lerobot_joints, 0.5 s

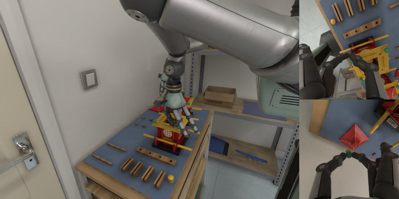R joints 97 41 -115 61 -57 22 -13, 702 -351 144, 21 23 -95, -64 77 5, 12, tips 0 -16 145, 23 84 143, 0 14 146, -23 80 144. L joints 121 33 -119 131 -65 11 -23, 400 144 207, 0 0 -100, 89 -45 0, 0, tips 0 9 145, 23 -99 133, 0 -7 147, -23 -103 129. Torso joints 790. Base. Camera 188 670 556, 48 -79 -39, -86 -51 -5
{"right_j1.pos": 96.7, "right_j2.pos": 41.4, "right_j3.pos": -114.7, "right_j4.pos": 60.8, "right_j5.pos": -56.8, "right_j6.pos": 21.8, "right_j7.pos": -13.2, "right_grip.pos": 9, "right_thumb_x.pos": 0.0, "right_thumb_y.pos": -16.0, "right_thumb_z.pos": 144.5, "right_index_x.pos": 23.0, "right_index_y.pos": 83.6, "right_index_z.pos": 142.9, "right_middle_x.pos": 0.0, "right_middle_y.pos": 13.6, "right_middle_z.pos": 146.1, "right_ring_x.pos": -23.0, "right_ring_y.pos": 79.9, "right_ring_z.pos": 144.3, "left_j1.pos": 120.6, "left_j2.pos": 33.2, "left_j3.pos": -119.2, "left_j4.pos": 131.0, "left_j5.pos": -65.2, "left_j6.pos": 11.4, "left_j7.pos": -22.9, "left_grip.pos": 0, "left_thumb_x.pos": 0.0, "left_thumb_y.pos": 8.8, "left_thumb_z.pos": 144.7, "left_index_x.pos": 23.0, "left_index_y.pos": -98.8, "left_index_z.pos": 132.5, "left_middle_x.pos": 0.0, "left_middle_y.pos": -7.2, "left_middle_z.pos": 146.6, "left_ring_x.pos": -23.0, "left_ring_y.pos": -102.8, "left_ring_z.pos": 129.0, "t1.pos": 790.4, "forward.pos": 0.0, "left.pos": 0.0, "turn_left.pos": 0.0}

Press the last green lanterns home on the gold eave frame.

{"right_j1.pos": 103.1, "right_j2.pos": 34.6, "right_j3.pos": -114.6, "right_j4.pos": 68.3, "right_j5.pos": -62.8, "right_j6.pos": 25.4, "right_j7.pos": -19.5, "right_grip.pos": 0, "right_thumb_x.pos": 0.0, "right_thumb_y.pos": -1.1, "right_thumb_z.pos": 138.2, "right_index_x.pos": 23.0, "right_index_y.pos": 78.5, "right_index_z.pos": 144.4, "right_middle_x.pos": 0.0, "right_middle_y.pos": -8.9, "right_middle_z.pos": 134.8, "right_ring_x.pos": -23.0, "right_ring_y.pos": 78.4, "right_ring_z.pos": 145.0, "left_j1.pos": 118.2, "left_j2.pos": 24.2, "left_j3.pos": -117.1, "left_j4.pos": 129.1, "left_j5.pos": -62.5, "left_j6.pos": 10.6, "left_j7.pos": -23.8, "left_grip.pos": 0, "left_thumb_x.pos": 0.0, "left_thumb_y.pos": 5.0, "left_thumb_z.pos": 143.4, "left_index_x.pos": 23.0, "left_index_y.pos": -92.4, "left_index_z.pos": 137.9, "left_middle_x.pos": 0.0, "left_middle_y.pos": -1.4, "left_middle_z.pos": 144.2, "left_ring_x.pos": -23.0, "left_ring_y.pos": -94.4, "left_ring_z.pos": 136.0, "t1.pos": 790.6, "forward.pos": 0.1, "left.pos": 0.0, "turn_left.pos": 0.0}
